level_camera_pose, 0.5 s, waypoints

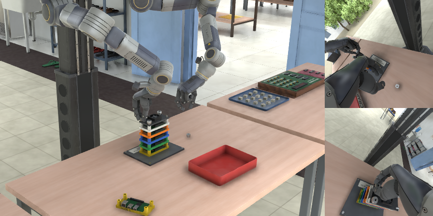R -70 726 1734, 0 100 0, -62 0 78, 8, tips 16 35 124, 23 57 125, 7 60 126, -10 43 56, -22 42 51. L 109 741 1894, 0 100 0, 94 0 33, 22, tips 15 -28 124, 24 -65 125, 6 -65 125, -10 -40 66, -22 -39 60. Base. Camera 1686, 0 37 93, 100 -1 0
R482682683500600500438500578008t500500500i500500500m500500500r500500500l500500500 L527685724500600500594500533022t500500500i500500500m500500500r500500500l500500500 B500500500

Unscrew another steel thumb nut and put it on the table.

R483682684500600500403500477000t498517494i499495498m499491496l501499501 L527685724500600500594500533021l500500499
